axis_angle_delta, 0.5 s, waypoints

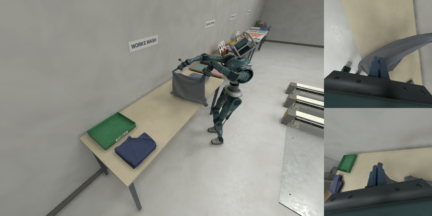R 762 -127 383, 84 3 -54, -19 -92 -35, 2. L 452 120 389, 43 -9 -90, 38 -88 27, 4. Base. Camera 886 1555 1110, 2 -78 -62, -100 -1 -2

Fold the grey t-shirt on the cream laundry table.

right position: -1.2 -1.7 0.0; rotation: -0.45 0.89 -0.02 0.5; gripper: 0.1
left position: -1.2 -1.6 0.0; rotation: 0.01 1.00 -0.03 0.1; gripper: 0.6
base: 1.2 1.5 0.1
